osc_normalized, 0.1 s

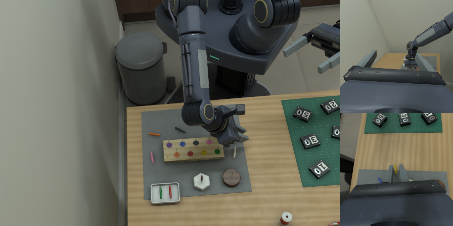R 397 295 47, -45 45 -77, 72 70 0, 16. L 284 374 343, 93 -36 -7, -36 -84 -40, 110. Camera 987 503 1159, -41 -34 -85, -57 82 -5

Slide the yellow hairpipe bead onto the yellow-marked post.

[-0.008, 0.001, -0.012, 0.000, 0.000, 0.000, 0.71, 0.000, 0.000, 0.000, 0.000, 0.000, 0.000, -1.00]
